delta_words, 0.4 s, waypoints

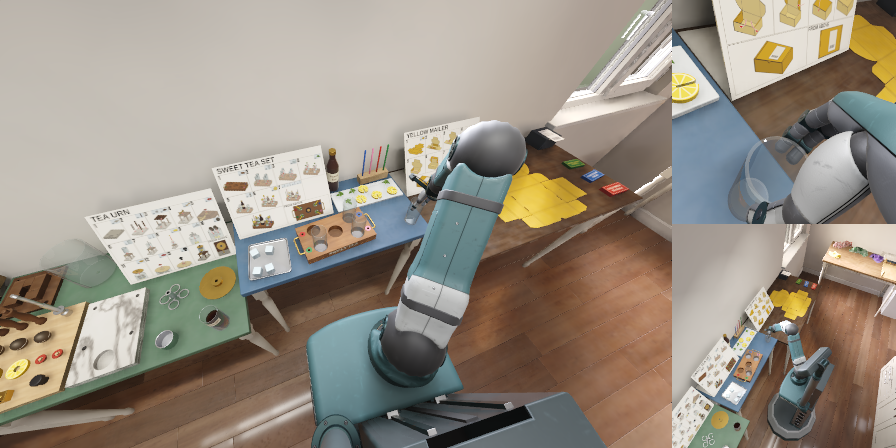R 338 688 624, -30 95 7, 72 18 67, 52, tips 15 13 124, 21 80 125, 4 79 125. Base. Head -13 53. Camera 798, 0 80 61, 100 0 0

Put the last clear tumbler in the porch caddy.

R left 6 up 38 near 2 tipaway 0 close 15t501516498i499490499m500492499
